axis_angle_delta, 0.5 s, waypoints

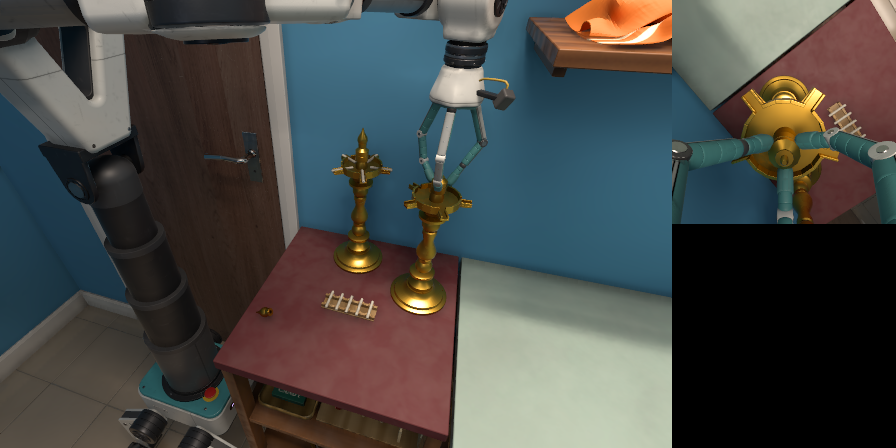R 632 156 310, 0 0 -100, -92 -38 0, 24, tips 0 -18 198, 16 8 199, -16 10 199. Camera 619 -445 638, -24 76 -60, 95 30 -1

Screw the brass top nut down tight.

position: -0.1 0.0 0.1; rotation: 0.00 0.00 -1.00 64.2; gripper: 0.9; thumb: 0.0 2.1 -0.8; index: -2.9 -1.5 -1.3; middle: 2.6 -1.8 -1.2
